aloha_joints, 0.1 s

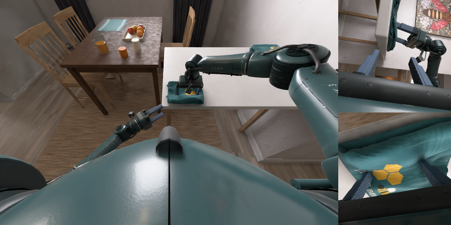R joints 87 17 -113 66 -93 60 -127, 592 -108 802, 20 -1 -98, 1 100 -1, 108. L joints 3 26 -33 91 140 -27 -31, 460 44 800, 58 -81 4, -7 0 100, 66. Torso joints 368. Base. Head 0 54. Camera 102 0 1285, 58 0 -81, 0 -100 0
[0.059, 0.451, -0.578, 1.588, 2.445, -0.470, -0.546, 0.60, 1.524, 0.291, -1.976, 1.154, -1.615, 1.049, -2.212, 0.98, 0.368, 0.000, 0.000, 0.000, 0.001, 0.948]

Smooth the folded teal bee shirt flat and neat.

[-0.015, 0.291, -0.508, 1.567, 2.413, -0.469, -0.731, 0.58, 1.522, 0.290, -1.977, 1.151, -1.616, 1.047, -2.212, 0.98, 0.368, 0.000, 0.000, 0.000, 0.001, 0.948]
